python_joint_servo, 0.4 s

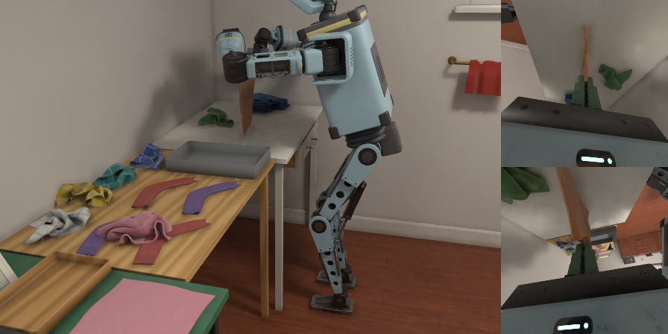R joints 91 66 -66 104 121 -72 -57, 469 -242 1055, 1 71 -71, -100 1 -1, 4. L joints 104 23 -73 99 93 -84 -16, 469 3 1060, 0 -36 -93, 100 -2 0, 3. Torso joints 461. Base. Camera -235 2115 1489, 28 -89 -36, -96 -29 -2
right.servo_j([1.593, 1.146, -1.153, 1.808, 2.112, -1.250, -0.994])
right.gripper.move(0.004)
left.servo_j([1.813, 0.406, -1.279, 1.726, 1.617, -1.473, -0.281])
left.gripper.move(0.003)
torso.move(0.461)
base.move(0.000, 0.000, 0.000)

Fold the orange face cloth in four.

right.servo_j([1.557, 1.256, -1.194, 1.961, 2.100, -1.134, -1.026])
right.gripper.move(0.000)
left.servo_j([1.777, 0.450, -1.302, 1.898, 1.538, -1.430, -0.169])
left.gripper.move(0.000)
torso.move(0.460)
